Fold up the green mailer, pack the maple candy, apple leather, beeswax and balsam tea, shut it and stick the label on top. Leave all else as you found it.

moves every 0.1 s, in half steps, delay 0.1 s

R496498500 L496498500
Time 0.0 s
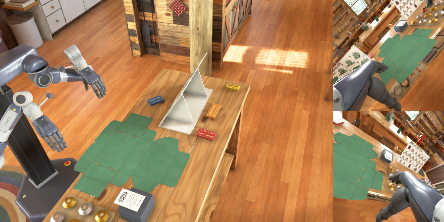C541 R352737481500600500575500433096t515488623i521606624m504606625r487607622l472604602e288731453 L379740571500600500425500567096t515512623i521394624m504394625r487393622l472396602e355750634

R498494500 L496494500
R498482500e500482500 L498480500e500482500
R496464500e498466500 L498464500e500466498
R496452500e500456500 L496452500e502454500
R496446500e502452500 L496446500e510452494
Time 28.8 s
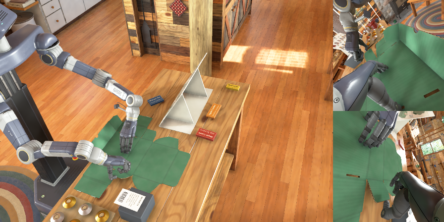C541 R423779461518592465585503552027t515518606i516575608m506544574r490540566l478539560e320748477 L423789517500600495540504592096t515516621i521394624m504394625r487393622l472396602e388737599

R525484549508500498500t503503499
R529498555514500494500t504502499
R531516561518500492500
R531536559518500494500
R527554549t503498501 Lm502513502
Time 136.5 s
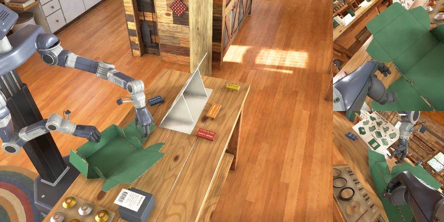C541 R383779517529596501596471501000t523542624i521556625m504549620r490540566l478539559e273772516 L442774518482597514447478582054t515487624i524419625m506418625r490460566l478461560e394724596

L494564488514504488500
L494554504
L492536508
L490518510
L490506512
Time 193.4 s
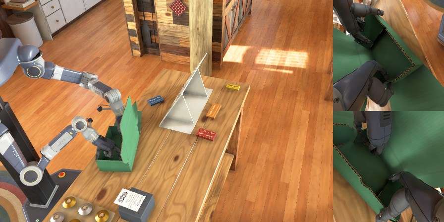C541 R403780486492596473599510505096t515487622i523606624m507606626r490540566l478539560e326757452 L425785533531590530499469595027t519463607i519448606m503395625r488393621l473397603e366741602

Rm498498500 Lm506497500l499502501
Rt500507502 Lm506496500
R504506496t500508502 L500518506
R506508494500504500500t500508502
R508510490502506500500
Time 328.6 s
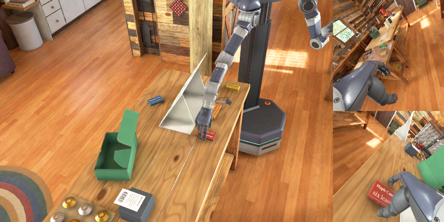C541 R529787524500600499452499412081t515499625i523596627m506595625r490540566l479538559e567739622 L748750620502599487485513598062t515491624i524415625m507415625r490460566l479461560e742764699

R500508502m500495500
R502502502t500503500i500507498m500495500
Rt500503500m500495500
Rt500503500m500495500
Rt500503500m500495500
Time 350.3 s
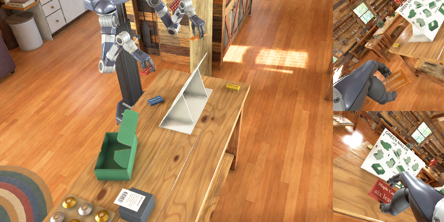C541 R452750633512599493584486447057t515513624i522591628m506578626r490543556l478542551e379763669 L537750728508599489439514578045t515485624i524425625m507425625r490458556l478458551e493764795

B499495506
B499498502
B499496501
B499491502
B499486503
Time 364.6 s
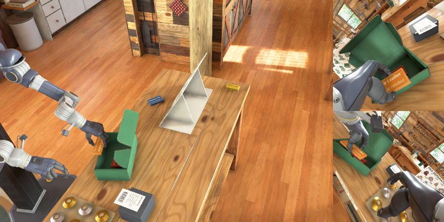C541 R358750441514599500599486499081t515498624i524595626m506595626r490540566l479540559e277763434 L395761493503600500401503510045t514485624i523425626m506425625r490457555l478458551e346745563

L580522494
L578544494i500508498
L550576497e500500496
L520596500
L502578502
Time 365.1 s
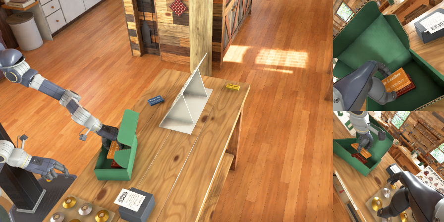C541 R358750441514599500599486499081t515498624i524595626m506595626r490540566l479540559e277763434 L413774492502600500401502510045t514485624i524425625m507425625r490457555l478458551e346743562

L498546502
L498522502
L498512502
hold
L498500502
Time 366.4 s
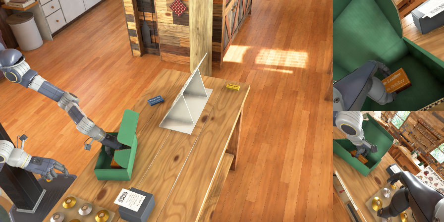C541 R358750441514599500599486499081t515498624i524595626m506595626r490540566l479540559e277763434 L413784492503600500401503510049t514488624i524423625m507423626r490457555l478458551e344746562

Lt500510500i500488500m500487500r500502504l500501504
Lt501510500i500487500m500487500r500501503l500501503
Lt501507500r500502507l501502506
Lr500501504l500500503
Li500498500l500500503
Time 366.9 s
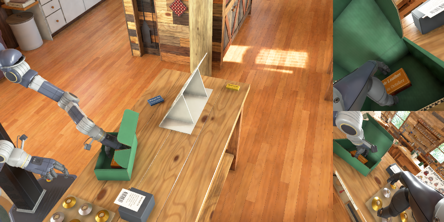C541 R358750441514599500599486499081t515498624i524595626m506595626r490540566l479540559e277763434 L413784492503600500401503510074t515498625i524409625m507409626r490459561l478460556e344746562

L498496502r500500502l500500502
Lr500500502
Lr500500502
L498492502r500500502l501500501
L498464502t500499500
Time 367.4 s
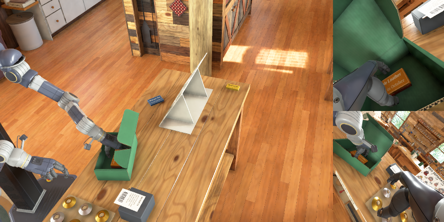C541 R358750441514599500599486499081t515498624i524595626m506595626r490540566l479540559e277763434 L413784492503600500401503510076t515499624i524408625m507408626r490459564l478460558e344746562

L494432502
L478408504l500501501
L458402507500500502500e518480502
L430428521e504502518
L407462538500502500500e483528534
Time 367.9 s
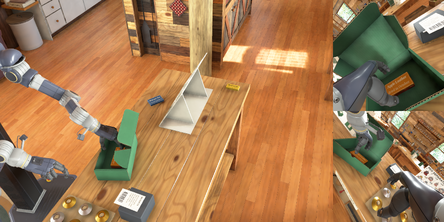C541 R358750441514599500599486499081t515498624i524595626m506595626r490540566l479540559e277763434 L407764493503600499401503510075t515498624i524408625m507408626r490459566l478461560e347743564

L419478570500506498500
L446482601500510496500
L466484617500512498500
L476484620500512498500
L478482620500512496500e442532575
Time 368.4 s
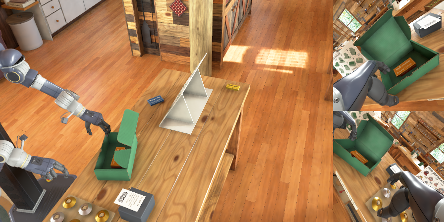C541 R358750441514599500599486499081t515498624i524595626m506595626r490540566l479540559e277763434 L391757516506600498402507517075t515498624i524408625m507408626r490459566l478461560e335755582

L478482620500514496500e437528571
L477482622500514496500e433528559
L477482622500512496500e431526547
L478482620500512496500e433520537
L478482614500512496500e439514531
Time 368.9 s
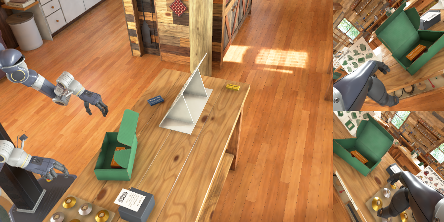C541 R358750441514599500599486499081t515498624i524595626m506595626r490540566l479540559e277763434 L385752549511599496405512529075t515498624i524408625m507408626r490459566l478461560e316762597

L482486594500510496500
L487490566500506498500
L493494534500504500500
L498498510
hold
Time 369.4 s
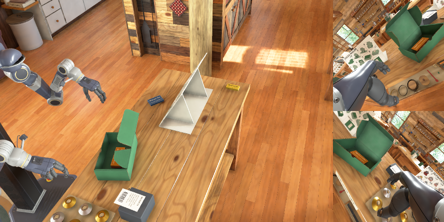C541 R358750441514599500599486499081t515498624i524595626m506595626r490540566l479540559e277763434 L382750567513599495408514535075t515498624i524408625m507408626r490459566l478461560e309764600

hold
hold
hold
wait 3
B500501500
B502505499
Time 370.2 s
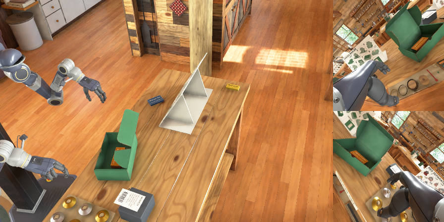C541 R358750441514599500599486499081t515498624i524595626m506595626r490540566l479540559e277763435 L382750567513599495408514535075t515498624i524408625m507408626r490459566l478461560e309764600

B504511498
L500500502 B505517496
B507523495
B509528494
L498500504 B510533493
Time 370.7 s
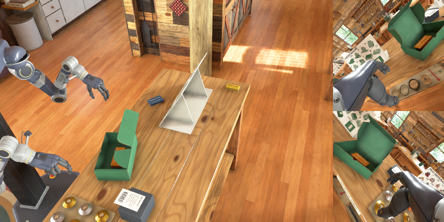C541 R362750449514599500599486497081t515498624i524595626m506595626r490540566l479540559e281763444 L387750574513599495408514537075t515498624i524408625m507408626r490459566l478461560e316764609

B512538492
B514543491
B515547490
B516551489
B517555488
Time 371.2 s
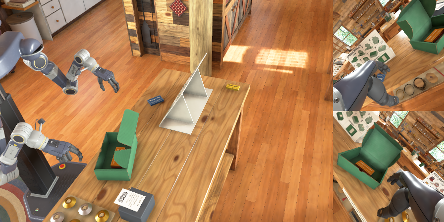C541 R371750468514599499599486494081t515498624i524595626m506595626r490540566l479540559e290763465 L401750592513599495409514540075t515498624i524408625m507408626r490459566l478461560e331764629

B518558488
B520561487
B521563487
B521565486
B521567486
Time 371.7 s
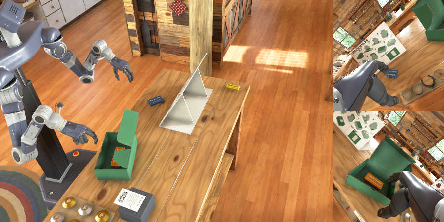C541 R386750494514599499598486489081t515498624i524595626m506595626r490540566l479540559e305763495 L422750616512599494412514545075t515498624i524408625m507408626r490459566l478461560e353764657

B522569485
B522569485
B522569485
B522569486
B522568486
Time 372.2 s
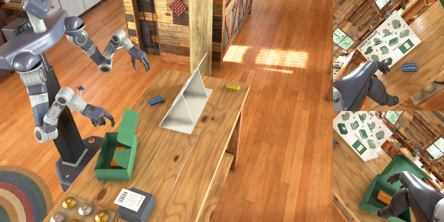C541 R403750522513599498598486483081t515498624i524595626m506595626r490540566l479540559e323763528 L446750642512599493414514550075t515498624i524408625m507408626r490459566l478461560e380764686

B522566486
B521565486
B520563486
B519560487
B518557488
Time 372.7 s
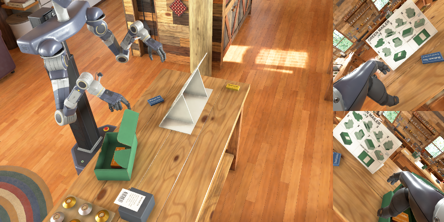C541 R421750547513599497597486478081t515498624i524595626m506595626r490540566l479540559e341763557 L470750664512599492417514554075t515498624i524408625m507408626r490459566l478461560e407764712

B517554489
B516550489
B515545490
B513541492
B511536493
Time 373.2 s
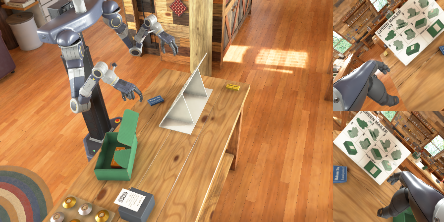C541 R435750565513599496596486474081t515498624i524595626m506595626r490540566l479540559e356763578 L489750680511599492419514557075t515498624i524408625m507408626r490459566l478461560e427764730

B510531493
B508526494
B506521496
B505515497
B503509498
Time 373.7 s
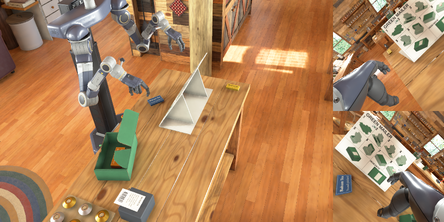C541 R443750574513599496595486472081t515498624i524595626m506595626r490540566l479540559e363763588 L499750688511599492420514559075t515498624i524408625m507408626r490459566l478461560e438764739

hold
B499504495
B497510487
B495518478
B494525470
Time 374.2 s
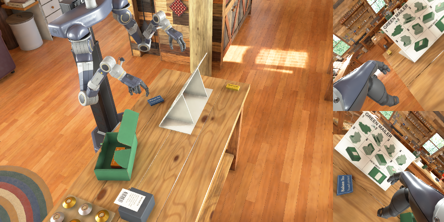C541 R439750575513599496594486469081t515498624i524595626m506595626r490540566l479540559e361763594 L500750687511599492423514562075t515498624i524408625m507408626r490459566l478461560e442764742

B492532461
B490538453
B489543446
B489548440
B488553434
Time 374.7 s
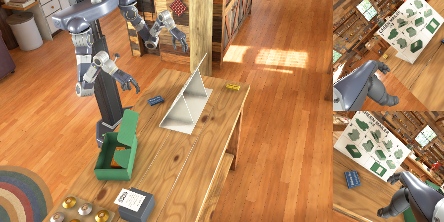C541 R424750586512599493586486452081t515498624i524595626m506595626r490540566l479540559e351763618 L505750685509599490436514575075t515498624i524408625m507408626r490459566l478461560e458764749

B487558429
B487561425
B487563422
B487564420
B486565419
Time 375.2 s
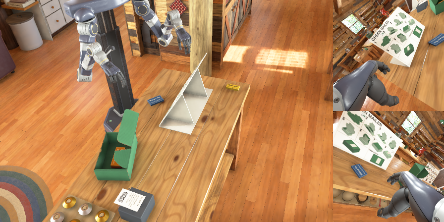C541 R406750607510599490569486429081t515498624i524595626m506595626r490540566l479540559e344763659 L511750679506599487460514591075t515498624i524408625m507408626r490459566l478461560e484764754

B486565420
B486564421
B487562423
B487559427
B488556431
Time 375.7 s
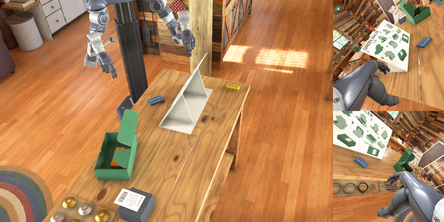C541 R394750634506599488545486412081t515498624i524595626m506595626r490540566l479540559e350763701 L516750671502599486488514598075t515498624i524408625m507408626r490459566l478461560e512764750

B488551436
B489546442
B490541449
B491535457
B493528465
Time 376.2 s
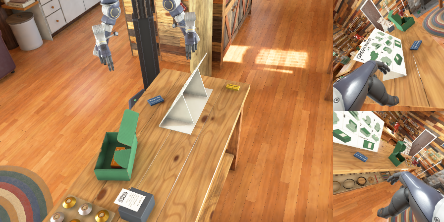C541 R391750654503599487525486404081t515498624i524595626m506595626r490540566l479540559e362763730 L518750665499599486509514599075t515498624i524408625m507408626r490459566l478461560e530764743

B495522473
B496515481
B498507491
hold
hold
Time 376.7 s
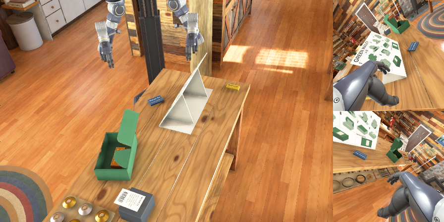C541 R391750660503599487519486403081t515498624i524595626m506595626r490540566l479540559e367763737 L518750663498599486515514598075t515498624i524408625m507408626r490459566l478461560e535764740

hold
hold
hold
L536504497500504498500t500504500i500497500m500496500
L570510489502508494500
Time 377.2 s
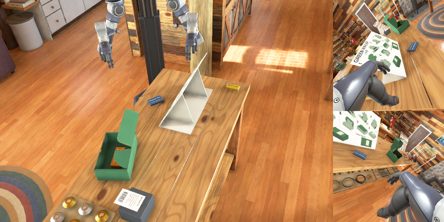C541 R390750659503599487520486403081t515498624i524595626m506595626r490540566l479540559e367763737 L520750662499599487517514598076t515499624i524407625m507407626r490459566l478461560e536763741

L598514482502512492500
L616516478502514492500
L623516473502514492500
L617518462502514490500e552464489
L605520442502514490500
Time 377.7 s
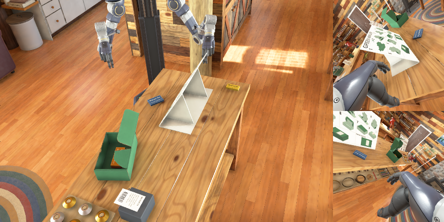C541 R390750659503599487520486403081t515498624i524595626m506595626r490540566l479540559e367763737 L551755655505599489530509595082t515502624i524405625m507405626r490459566l478461560e547757740

L594522426502514490500
L586522414502514490500
L582524410500514488500
L574526414500512488500
L568528421500512490500
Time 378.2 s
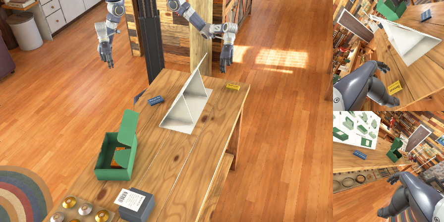C541 R390750659503599487520486403081t515498624i524595626m506595626r490540566l479540559e367763737 L576762632512599491543503590082t515502624i524405625m507404626r490459566l478461560e557741725

L549538443500508492500
L523548470498504496500
L504538490498502498500
L498516500
hold
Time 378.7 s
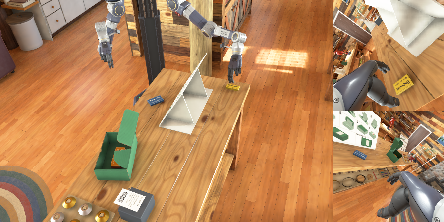C541 R390750659503599487520486403081t515498624i524595626m506595626r490540566l479540559e367763737 L584771624514599491547501588082t515502624i524405625m507404626r490459566l478461560e557735717

hold
hold
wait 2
L496496500
hold
hold
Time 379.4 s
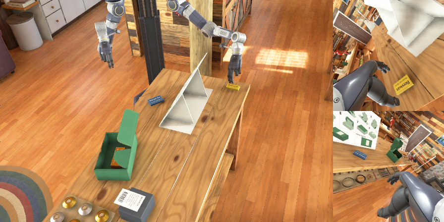C541 R390750659503599487520486403081t515498624i524595626m506595626r490540566l479540559e367763737 L583771624514599491547501588082t515502624i524405625m507404626r490459566l478461560e557735717

hold
L498528502t500495500i500505500m500504500
L496556500
L496562500t500495500i500505500m500504500
L498552502t500496500i500505500m500505500
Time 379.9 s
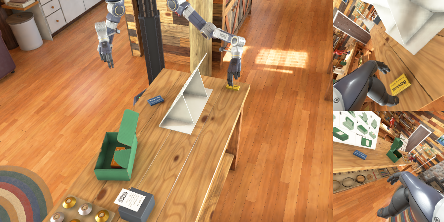C541 R390750659503599487520486403081t515498624i524595626m506595626r490540566l479540559e367763737 L583781624514599491547501588073t515497624i524410625m507408626r490459566l478461560e555738717

L498540502t500496500i500505500m500505500
L498528502t500496500i500505500m500505500
L500518502t500496500i500505500m500505500
L500510502t500496500i500505500m500505500
Lt500496500i500505500m500505500
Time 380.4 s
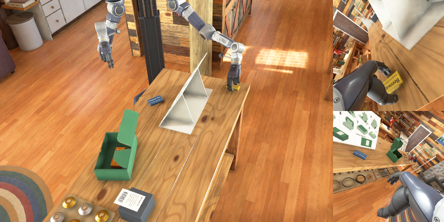C541 R390750659503599487520486403081t515498624i524595626m506595626r490540566l479540559e367763737 L583788624514599491547501588059t515492624i524418625m507416626r490459566l478461560e553739717

Lt500496500i500505500m500505500
Lt500496500i500505500m500506500
Lt500496500i500505500m500506500
Lt500496500i500505500m500506500
Lt500496500i500505500m500506500
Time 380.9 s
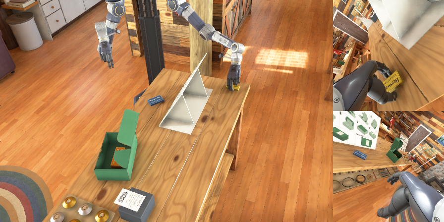C541 R390750659503599487520486403081t515498624i524595626m506595626r490540566l479540559e367763737 L583789624514599491547501588045t515486624i524426625m507425626r490459566l478461560e553739717

Lt500496500i500505500m500506500
Lt500495500i500505500m500506500
Lt500495500i500505500m500506500
Lt500498500i499501500m500502499
Lt500492499i499503499m499504498r500500499l500499499
Lt501486497i499505498m499506497r500500497l501500497
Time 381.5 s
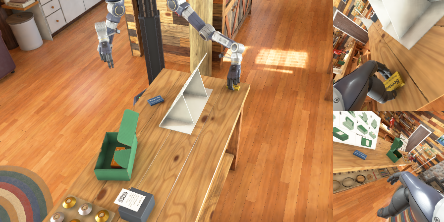C541 R390750659503599487520486403081t515498624i524595626m506595626r490540566l479540559e367763737 L583788624514599491547501588037t515483625i524431626m507431626r490459566l478461560e553739717

Lt501484497i499506499l501499497
Lt501484497i499508499m500508498r500500497
R502500498t500496500i500505500m500505500 L498492502r500500497l501499498
R524504481502498500500t500492499i500508499m500508499 L498462502l500500498e512490504
R551508461502494500500 L498428504m500508497r500500497l500500498e518484508
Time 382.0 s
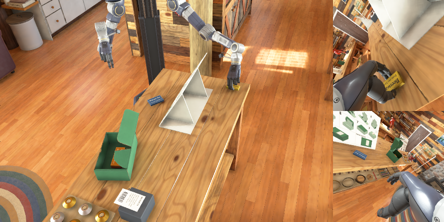C541 R391750658503599487519487403087t515496624i524598626m506598626r490540566l479540559e366762735 L583787624514599491547501588035t515481624i523431626m506431626r490459561l479460556e554739717

R573512444504490502500t500496500m500504500 L488404514500498500500e518490514
R585514432504490502500 L475398529500496502500r500499497l500499498
R589514430502490500500i500501500 L455418553498492506500
R587512432502492500500 L436446575498490508500
R587512432504490500500 L424460588498488510500t500484497r499499498l500499498
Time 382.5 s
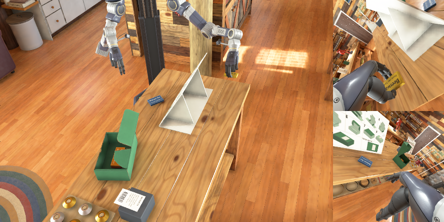C541 R413754642502600491528491404096t515490624i524603625m506603626r490540566l479540559e368754715 L576764632513599490543504590035t515481624i523431626m506431625r490459558l479459553e556744727

R590514428504490500500 L420464592498486510500
R592516426502490500500 L414468588500486510500
R592514426502490500500e545454429 L408468584500486512500e465542545
R592514426502490500500e553448431 L397472568500486512500
R592514426502490500500 L385476550498486510500
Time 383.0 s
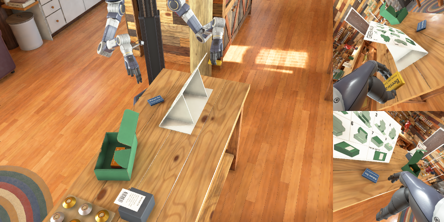C541 R439758622501600497537496407096t515490624i524603625m506603626r490540566l479540559e380742695 L552755655506599488530510595035t515481624i523431626m507431625r490458556l478458551e546758741

R590524428502490500500 L377480537498486510500
R583538434502490500500 L377480529500484512500
R553548455500494500500 L396484522500488510500
R520552482 L424488516498492506500
R500538500 L456492511498494504500
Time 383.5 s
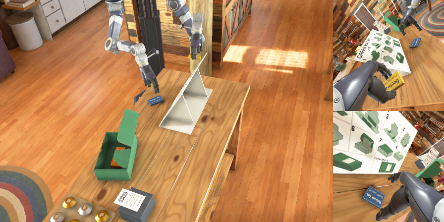C541 R459768606500600500544500410096t515490624i524603625m506603626r490540566l479540559e396734687 L522750662499599486516514598035t515481624i523431626m507431626r490458556l478458551e535764741

R496516504 L482496508500498502500
hold
hold
hold
hold
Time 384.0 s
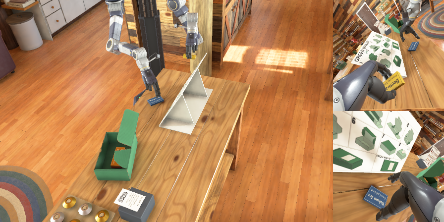C541 R459771606500600499544499410096t515490624i524603625m506603626r490540566l479540559e396736688 L518750663498599486514514598035t515481624i523431626m507431626r490458556l478458551e534764741

R496498502
R494498502 L500498502
hold
hold
hold
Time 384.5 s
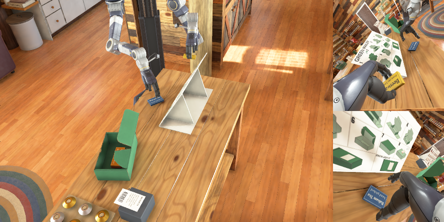C541 R459771606501600499544499410096t515490624i524603625m506603626r490540566l479540559e396736688 L519750663498599486514514598035t515481624i523431626m507431626r490458556l478458551e534764741

R500528502t500507501i500493501m500496500 L498498502
R500556502
R500562502m500496500
R498552502t499504500i500496500m500496500
R498540502m500496500
